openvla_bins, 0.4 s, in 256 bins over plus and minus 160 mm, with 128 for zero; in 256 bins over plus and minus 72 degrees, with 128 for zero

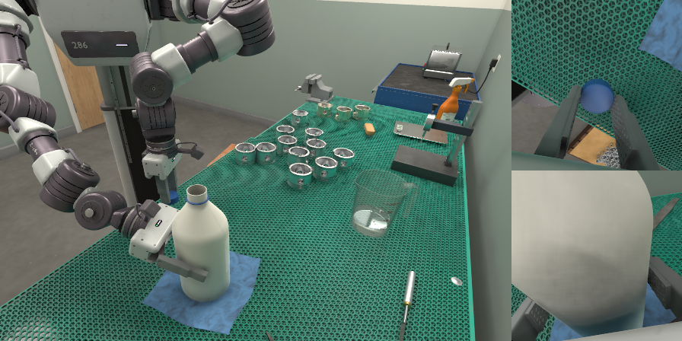R -89 163 553, 92 39 3, -19 52 -83, 94. L -219 66 718, -3 84 53, -15 52 -84, 38. Camera 1294, 3 -84 -54

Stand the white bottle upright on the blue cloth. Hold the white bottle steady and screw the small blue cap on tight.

128 128 128 128 128 128 214 139 84 82 129 87 102 2
